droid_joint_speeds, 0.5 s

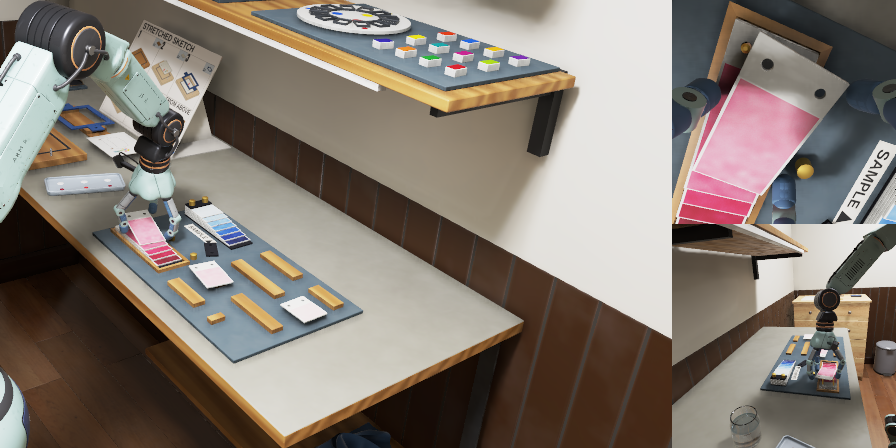R joints -33 29 99 10 39 25, 418 335 43, 1 22 -97, 100 0 1, 87, tips 0 -52 147, 44 26 146, -44 26 147. Torso joints 274. Base. Camera -144 -1111 833, 53 72 -44, 83 -54 10

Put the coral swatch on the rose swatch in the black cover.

[0.00, -0.01, 0.00, 0.00, 0.00, 0.00, 0.48, 0.000, 0.017, -0.001, -0.011, -0.007, 0.000, 0.011, -0.006, 0.000, 0.000, 0.000, 0.000, 0.000]
